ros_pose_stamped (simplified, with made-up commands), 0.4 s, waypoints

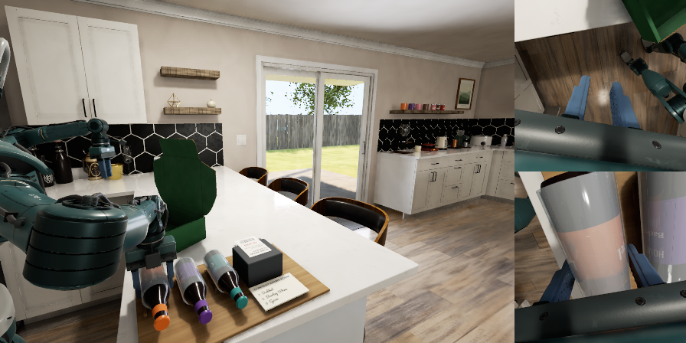R 275 -322 61, -1 -1 -100, 90 -44 -1, 64. L 433 279 254, 0 -8 -100, -77 -63 6, 28. Base. Camera -3 -851 466, 79 58 -20, 59 -81 -1
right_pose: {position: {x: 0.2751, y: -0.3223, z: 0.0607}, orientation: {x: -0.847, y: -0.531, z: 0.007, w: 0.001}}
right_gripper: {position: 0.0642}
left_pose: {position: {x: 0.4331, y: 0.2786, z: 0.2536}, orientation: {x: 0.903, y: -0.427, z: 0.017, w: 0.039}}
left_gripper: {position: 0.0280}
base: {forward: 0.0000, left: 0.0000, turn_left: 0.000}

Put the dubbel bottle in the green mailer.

right_pose: {position: {x: 0.2749, y: -0.3221, z: 0.1096}, orientation: {x: -0.847, y: -0.532, z: 0.007, w: 0.001}}
right_gripper: {position: 0.0543}
left_pose: {position: {x: 0.4326, y: 0.2791, z: 0.2536}, orientation: {x: 0.903, y: -0.427, z: 0.017, w: 0.039}}
base: {forward: -0.0001, left: 0.0000, turn_left: 0.000}
